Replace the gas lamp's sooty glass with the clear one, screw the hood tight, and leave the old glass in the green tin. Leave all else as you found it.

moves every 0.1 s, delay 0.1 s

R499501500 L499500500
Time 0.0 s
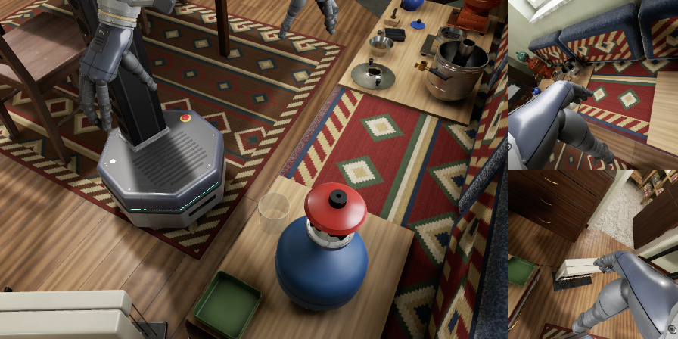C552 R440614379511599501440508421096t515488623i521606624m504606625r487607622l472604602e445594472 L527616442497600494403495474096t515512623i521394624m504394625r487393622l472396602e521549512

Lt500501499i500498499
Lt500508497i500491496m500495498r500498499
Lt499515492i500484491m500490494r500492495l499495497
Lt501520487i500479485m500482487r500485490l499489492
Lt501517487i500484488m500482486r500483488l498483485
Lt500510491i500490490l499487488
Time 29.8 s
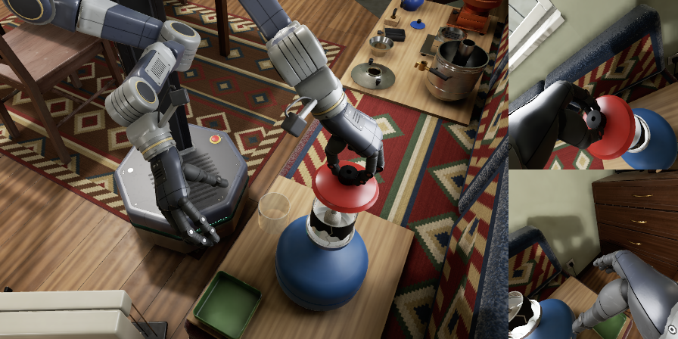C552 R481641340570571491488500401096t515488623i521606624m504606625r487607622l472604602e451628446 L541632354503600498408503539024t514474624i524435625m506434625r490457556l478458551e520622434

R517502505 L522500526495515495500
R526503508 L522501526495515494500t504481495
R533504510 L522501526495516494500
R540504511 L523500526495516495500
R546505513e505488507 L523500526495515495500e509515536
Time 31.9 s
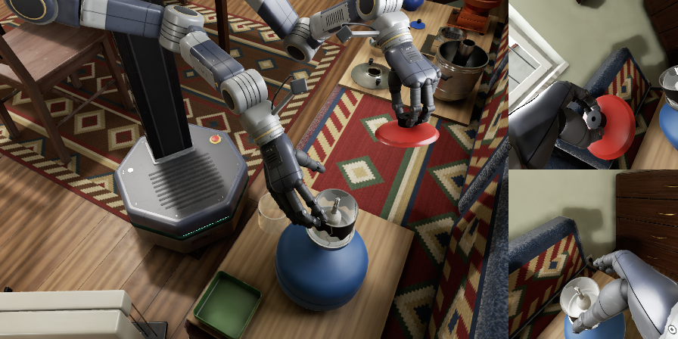C552 R529646352570571491488500401096t515488623i521606624m504606625r487607622l472604602e455620450 L575632389514593465464538585024t514474624i523435625m506434625r490457556l478458551e531646480

hold
R498500500
hold
R503504500
R511512499
R515518498
R516521497
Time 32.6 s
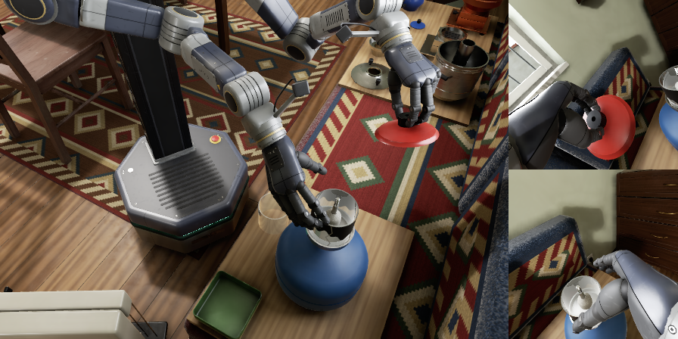C552 R531649352570571492488500401096t515488623i521606624m504606625r487607622l472604602e454621449 L575632389514593465464538585024t514474624i523435625m506434625r490457556l478458551e531646480

R513520498t500508501i500492501m500492500r500492500l500494503e501500485 Lt503480494
R507517499t500512501i500488501m500488500r500488500l500491505
R502511500t500507501i500494501m500489500r500489500
R499506501t499500500i500501500m500495500r500495500l500499500
R499503501t499506501i500497500m500501500r500496500l501497501
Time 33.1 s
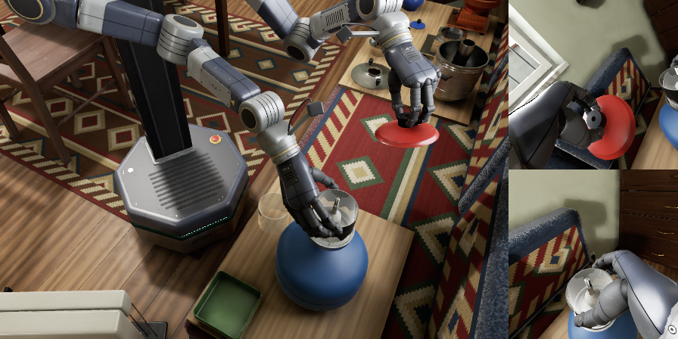C552 R537658351570570491488500401087t516495624i521597625m504597625r488596622l472597606e454623443 L575632389514593465464538585024t514474624i523435625m506434625r490457556l478458551e531646480

Rt500513501i500494500m500500501
Rt500518502i500492501m500498500
R498495500m500496500r500498500
R498487500t500516501i499491501m500495500l500499501
R499477501i499490501r500497500
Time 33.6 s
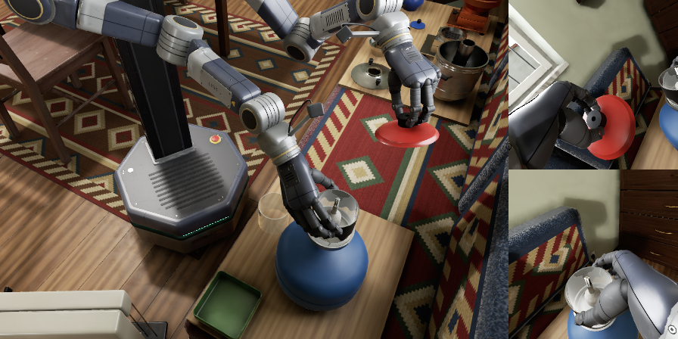C552 R537658351570571492488500401085t515498625i521597625m504597625r487593621l473594607e454623443 L575632389514593465464538585024t514474624i523435625m506434625r490457556l478458551e531646480

R499468501
R498459501
R498453501e509473501
R496450500500500500500
R491451497500501500500
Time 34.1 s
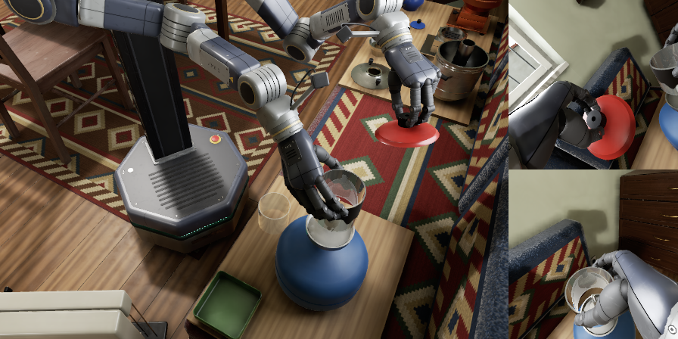C552 R537639351570571492488500401085t515497624i521596625m504597625r487593621l473593608e457614445 L575632389514593465464538585024t514474624i523435625m506434625r490457556l478458551e531646480

R479465493500503500500
R463486488500505500500
R456507486500506500500e499504507
R457522486500507500500e497511507
R462533488500506500500e495518504
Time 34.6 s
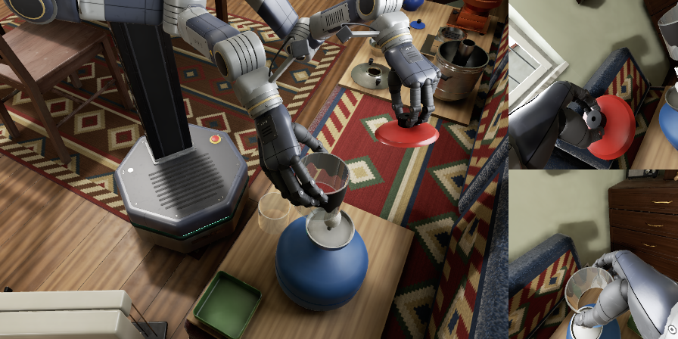C552 R523626346569571487481500402085t515497624i521596625m504597625r487593621l473593608e458609448 L575632389514593465464538585024t514474624i523435625m506434625r490457556l478458551e531646480

R468540490500505500500e494521502
R471543491500505500500
R472544491500505500500
R472544491500505500500
R472544492500505500500
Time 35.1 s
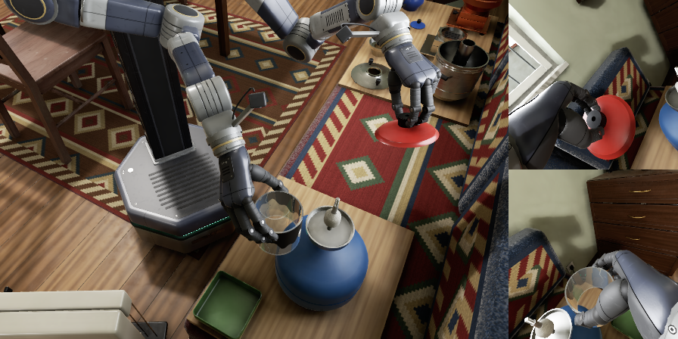C552 R506647340568571480471500404085t515497624i521596625m504597625r487593621l473593608e454621450 L575632389514593465464538585024t514474624i523435625m506434625r490457556l478458551e531646480

R472544492500506500500
R473544491500506500500e490519496
R473544491500505500500e490517495
R473544492500505500500e489518494
R474545493500505500500e489517493
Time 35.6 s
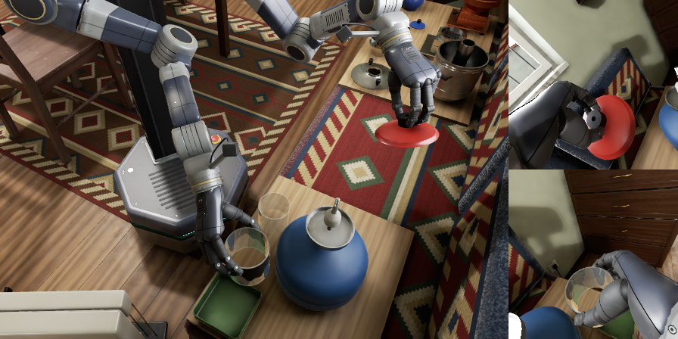C552 R491671334565571473462500408085t515497624i521596625m504597625r487593621l473593608e447634449 L575632389514593465464538585024t514474624i523435625m506434625r490457556l478458551e531646480

R477546493500505500500e491513492
R480546494500504500500e492511490
R484546496e492510488
R489542497500501500500e494508487
R494536499e498503487
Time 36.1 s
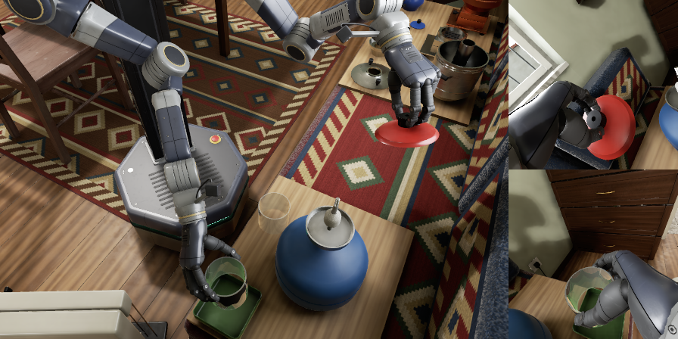C552 R480697331563571469455500411085t515497624i521596625m504597625r487593621l473593608e441643444 L575632389514593465464538585024t514474624i523435625m506434625r490457556l478458551e531646480

R497524500e501499490
R499510500e502497495
Re502497498
hold
hold
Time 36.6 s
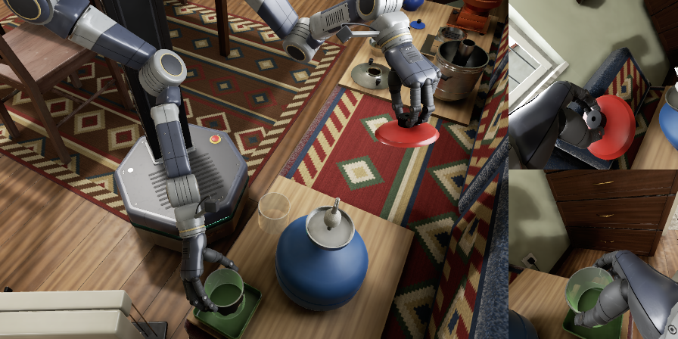C552 R479707330563571468455500411085t515497624i521596625m504597625r487593621l473593608e440644440 L575632389514593465464538585024t514474624i523435625m506434625r490457556l478458551e531646480

R499511501
R499521501
R499524501
R499523501t500512501i500493501m500497500
R500518501t500504501i500498501m500499500r500499500
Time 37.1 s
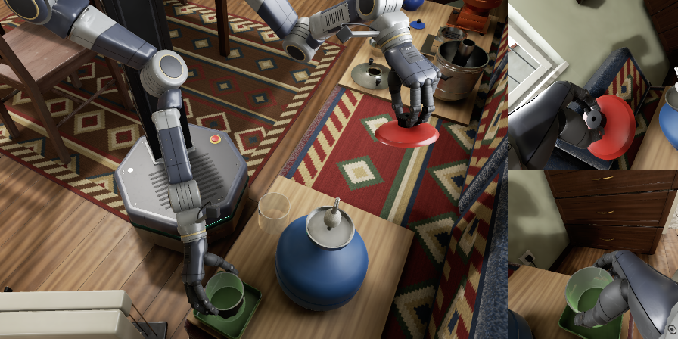C552 R479715330563571468455500411085t515497624i521596625m504597625r487593621l473593608e442641436 L575632389514593465464538585024t514474624i523435625m506434625r490457556l478458551e531646480

R500511500t500499500i500501500m500501500r500501500l500501500
R499505500t500498500i500502500m500502500r500503500l500502499
Rt500498500i500503500m500504500r500504500l500503499
Rt500497500i500504500m500505500r500505500l500505498
R499501501t500493499i500506499m500507500r500508500l499512494
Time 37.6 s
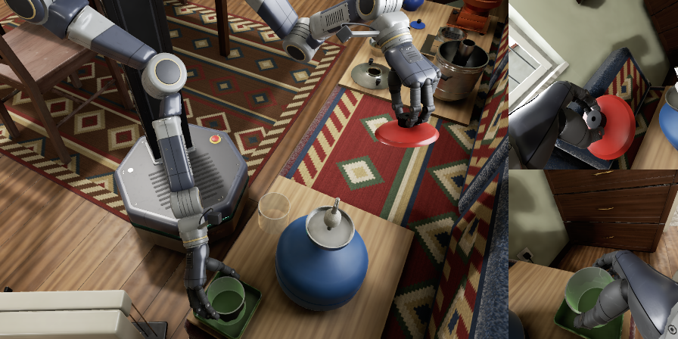C552 R479720330563571468455500411090t515494624i521599625m504599626r487596621l473593608e444638430 L575632389514593465464538585024t514474624i523435625m506434625r490457556l478458551e531646480

Ri500505499r501507500
Rt500497499r500506500
Rr500504500
R498496501
R495487502
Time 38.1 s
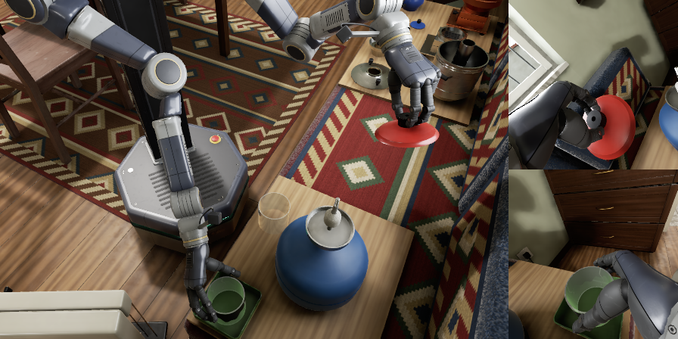C552 R479720330563571468455500411096t515488623i521606624m504606626r487606622l472603603e444638430 L575632389514593465464538585024t514474624i523435625m506434625r490457556l478458551e531646480

R493477506
R496470514500497500500
R504473525500493499500
R515484538500489499500
R519495545500487499500
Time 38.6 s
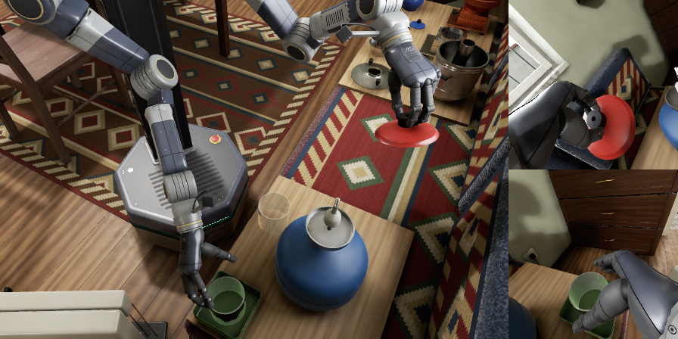C552 R478708337564571472459500409096t515488623i521606624m504606626r487607621l472603603e431652447 L574632389514593465464538585024t514474624i523435625m506434625r490457556l478458551e531646480

R519499547500486499500
R518500547500486499500
R518501547500487500500
R519503547500486500500
R519503547500485500500
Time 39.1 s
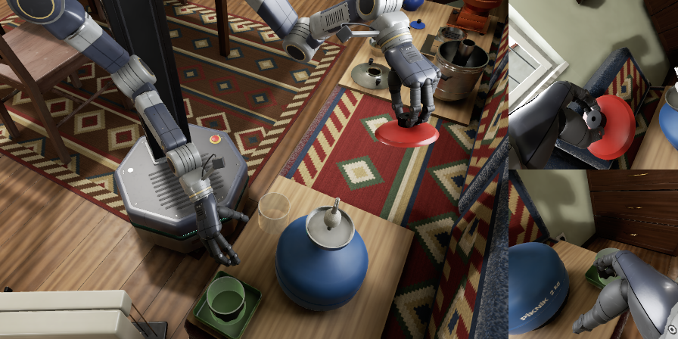C552 R489706363570571488483500401096t515488623i521606624m504606626r487607621l472604603e414661459 L575632389514593465464538585024t514474624i523435625m506434625r490457556l478458551e531646480

R518504545500485500500
R517504542500487499500
R515504537500489499500
R512503530500491500500
R507502521500493500500
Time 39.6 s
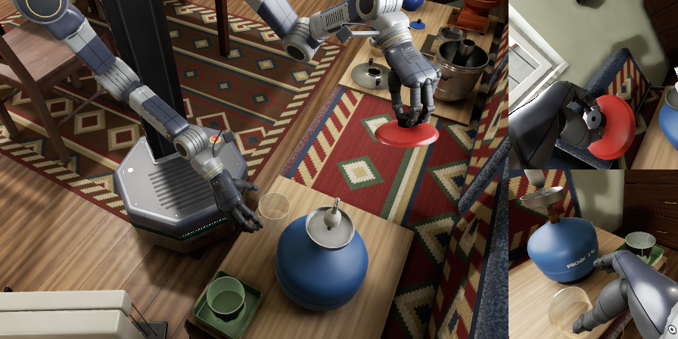C552 R499708387571570506508500400096t515488623i521606624m504606626r487607621l472604603e401664461 L575632389514593465464538585024t514474624i523435625m506434625r490457556l478458551e531646479

R502501510
hold
R499501500
hold
R503504500
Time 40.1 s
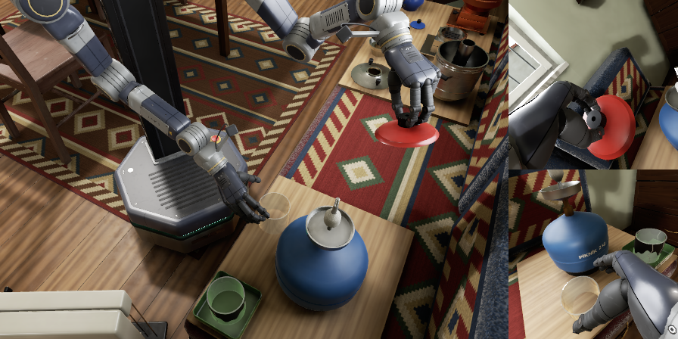C552 R501709392570570510514500401096t515488623i521606624m504606626r487607621l472604603e399665461 L575632389514593465464538585024t514474624i523435625m506434625r490457556l478458551e531646479

R510511500 Li498511497m501509497
R516518501
R518522501
R515521501t500510502i500493502m500493500r500492500l500494503
R508517500i500488502m500489500r500488500l500491504
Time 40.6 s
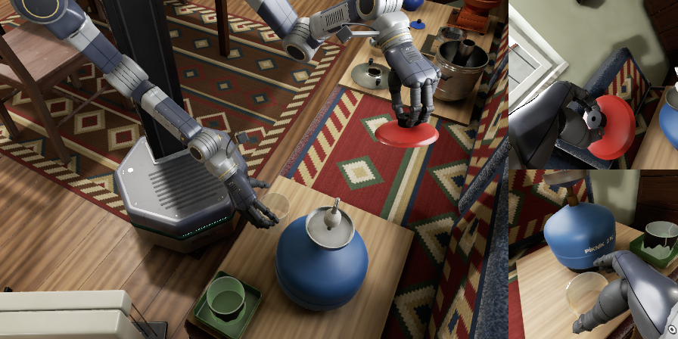C552 R508717392570570510514500401096t515488623i521606624m504605626r487606622l472603603e408662461 L575632389514593465464538585024t514474624i523435626m507434625r490457556l478458551e531646479

R503512500t500508501i500493501m500489500r500489500l500495502
R501506501t500501500i500497499m500496500r500495500l500499501
R500503501500500501500t500504501i500501500m500501500r500498500
R499502501t499510502i500498501m500499500
Rt499515502i500494502m500497500
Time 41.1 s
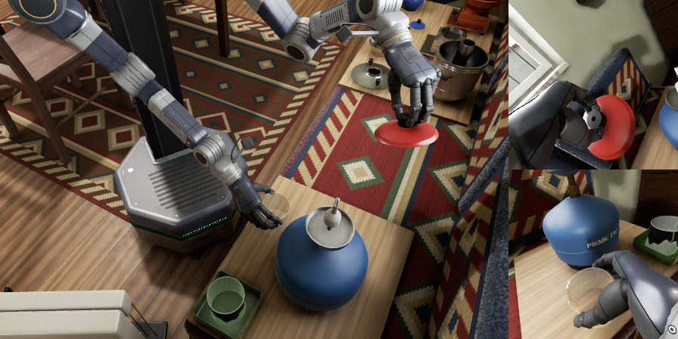C552 R510721392570571510514500401087t516495624i521598626m504597625r487594622l473594607e414660461 L574632389514593465464538585024t514474624i523435626m507434625r490457556l478458551e531646479

R499496500t499515501m500495500
R499485500t499513501i499492501r500497500
R500471500
R499461500
R500454500i500493501
